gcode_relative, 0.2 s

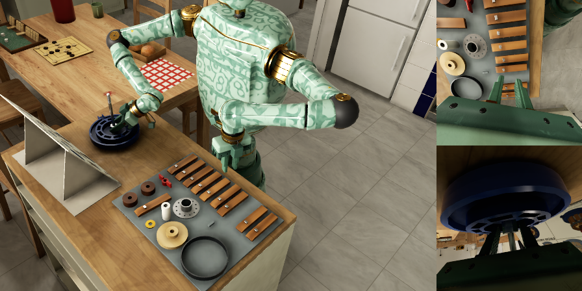R 463 -264 46, 57 -52 -64, 67 74 -1, 41. L 383 300 180, 0 -1 -100, -95 32 0, 24. Base. Camera 1035 870 1033, -54 -52 -66, -71 70 4

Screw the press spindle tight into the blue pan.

T1 G91 G1 X0.1 Y-0.7 Z-0.7 A0.0 B0.0 C-3.5 S40.5
